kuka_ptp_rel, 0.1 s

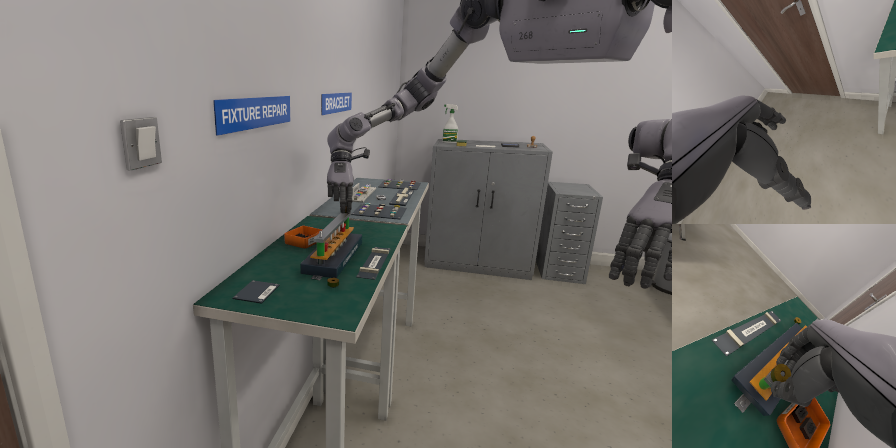R joints -19 47 95 78 -54 -62, 332 -438 119, -2 0 -100, 63 78 -1, 23, tips 14 29 124, 22 67 125, 5 67 125, -11 40 65, -27 38 59. L joints -20 22 121 13 -63 12, 381 348 206, 0 0 -100, -100 0 0, 96, tips 15 12 123, 26 -105 124, 5 -106 125, -16 -106 122, -40 -102 103. Torso joints 680. Base. Camera 1158 557 476, -59 -75 -30, -79 62 1

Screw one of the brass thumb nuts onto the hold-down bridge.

R: PTP_REL {A1 -2.52, A2 -2.00, A3 2.32, A4 -10.45, A5 4.54, A6 14.78}
R: GRIP(7.1)
R: SET_ring({ring_x 0.0, ring_y 0.0, ring_z -1.3})
R: SET_little({little_x 0.0, little_y 0.0, little_z -1.4})
L: PTP_REL {A1 -0.03, A2 0.06, A3 0.00, A4 0.02, A5 0.02, A6 0.04}
